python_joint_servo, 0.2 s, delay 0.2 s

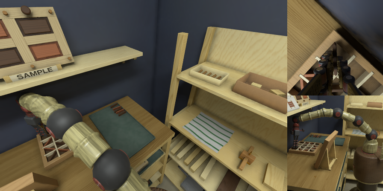R joints 6 48 12 45 4 69 -31, 851 -62 70, 10 5 -99, 41 -91 0, 7. Torso joints 123. Base. Camera 24 113 771, 38 -71 -59, -88 -48 1
arm.servo_j([0.097, 0.833, 0.213, 0.791, 0.065, 1.204, -0.543])
arm.gripper.move(0.007)
torso.move(0.123)
base.move(0.000, 0.000, 0.000)

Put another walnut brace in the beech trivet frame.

arm.servo_j([0.083, 0.916, 0.165, 0.714, 0.023, 1.301, -0.515])
arm.gripper.move(0.000)
